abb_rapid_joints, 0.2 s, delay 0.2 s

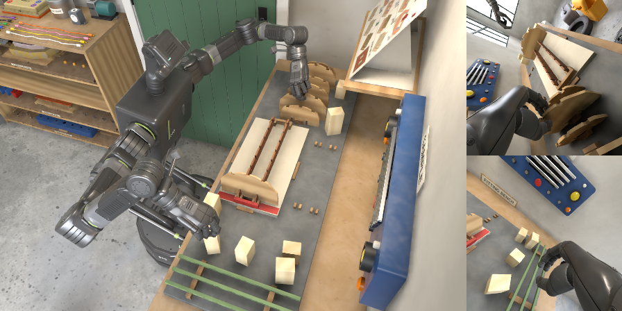R joints 146 78 -92 99 -88 93 -160, 455 -440 241, 3 0 -100, 100 0 3, 16, tips 15 32 124, 24 62 125, 7 62 125, -10 40 66, -21 39 60. L joints 111 66 -78 98 116 -71 -64, 531 265 128, 42 0 -91, 0 100 0, 13, tips 15 -33 124, 24 -61 125, 6 -61 125, -10 -40 66, -21 -39 59. Torso joints 159. Base. Camera 755 -819 1071, -30 58 -76, 92 37 -8
T_ROB_R: MoveAbsJ [145.7,78.5,-91.6,98.6,-88.4,93.3,-159.9], vmax, fine, tool0;
T_ROB_R: g_MoveTo 15.5;
T_ROB_R: Set_thumb [14.8,31.8,124.2];
T_ROB_R: Set_index [23.8,62.2,125.3];
T_ROB_R: Set_middle [6.6,62.3,125.2];
T_ROB_R: Set_ring [-9.7,40.0,65.7];
T_ROB_R: Set_little [-21.0,38.6,59.6];
T_ROB_L: MoveAbsJ [111.1,65.7,-78.1,98.4,116.2,-70.5,-63.8], vmax, fine, tool0;
T_ROB_L: g_MoveTo 12.5;
T_ROB_L: Set_thumb [15.1,-33.4,123.7];
T_ROB_L: Set_index [23.5,-60.9,125.1];
T_ROB_L: Set_middle [6.4,-61.0,124.8];
T_ROB_L: Set_ring [-10.2,-40.1,65.5];
T_ROB_L: Set_little [-21.1,-38.8,59.3];
Set_torso [159.4];
Set_base [0.0,0.0,0.0];

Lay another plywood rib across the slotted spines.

T_ROB_R: g_MoveTo 15.2;
T_ROB_R: Set_thumb [14.8,31.9,124.3];
T_ROB_R: Set_index [23.8,62.3,125.3];
T_ROB_R: Set_middle [6.5,61.5,125.1];
T_ROB_R: Set_ring [-9.8,40.8,65.1];
T_ROB_R: Set_little [-20.6,38.5,59.0];
T_ROB_L: MoveAbsJ [110.9,65.7,-78.1,98.4,116.1,-70.2,-64.0], vmax, fine, tool0;
T_ROB_L: g_MoveTo 6.2;
T_ROB_L: Set_thumb [14.9,-36.8,123.6];
T_ROB_L: Set_index [23.3,-56.8,125.0];
T_ROB_L: Set_middle [6.4,-57.7,124.6];
T_ROB_L: Set_ring [-9.6,-40.1,65.6];
T_ROB_L: Set_little [-21.1,-39.8,58.3];
Set_base [-0.1,0.0,0.0];
